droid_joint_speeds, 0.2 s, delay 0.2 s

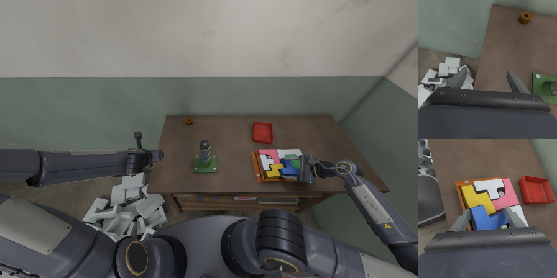R joints 121 73 98 113 124 -61 -90, 322 -431 69, 52 45 -72, 84 -38 37, 78. L joints 19 24 29 131 63 -31 103, 472 178 117, 64 -3 -77, -5 -100 0, 90. Torso joints 512. Camera 46 -14 700, 63 -10 -77, -17 -99 0

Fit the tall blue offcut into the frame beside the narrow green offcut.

[-0.06, -0.36, -0.15, 0.23, -0.39, 0.25, 0.53, 0.37, 0.00, 0.00, 0.00, 0.00, 0.00, 0.00, 0.00, 0.18, 0.000]
